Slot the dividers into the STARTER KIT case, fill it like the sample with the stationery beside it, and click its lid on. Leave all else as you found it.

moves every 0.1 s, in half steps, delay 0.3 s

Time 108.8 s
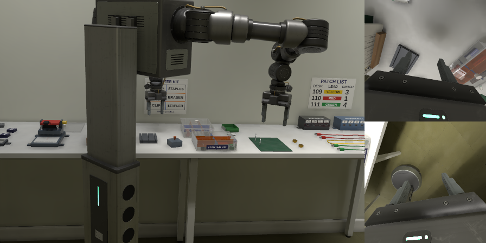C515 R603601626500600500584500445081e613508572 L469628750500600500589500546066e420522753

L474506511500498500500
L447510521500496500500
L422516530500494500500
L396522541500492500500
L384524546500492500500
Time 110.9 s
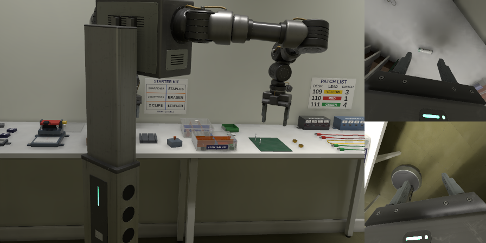C515 R603601626500600500584500445081e613508572 L433640765500600500584500554066e395525749

L501538498
L500520500
hold
L499500502502498501500
L498500499502498501495
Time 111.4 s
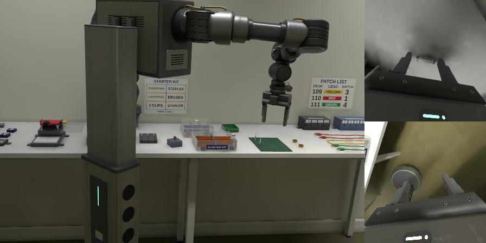C515 R603601627500600500584500445081e613508572 L432655765500600499584500554066e400535748

L498500499
L500500500500500500495
hold
L500500500500500500495
hold
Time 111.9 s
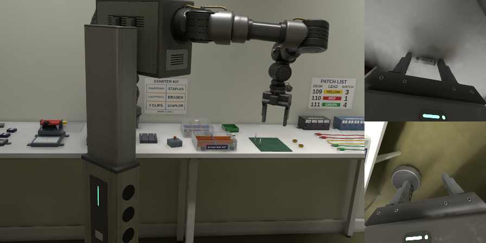C515 R603601627500600500584500445081e613508572 L433656765500600500583500555066e401535748

L498500499500500500495
L500500500500500500495
L500500500500500500495
L500500500500500500495
hold
